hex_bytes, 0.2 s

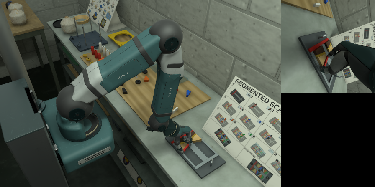R 184 902 685, 27 92 -28, 72 1 70, 24, tips 15 20 124, 15 73 126, 6 45 63. Base. Camera 939, -1 65 76, 100 2 0

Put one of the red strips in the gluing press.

8058028017FB805801E85800800800800800800800800800800800800
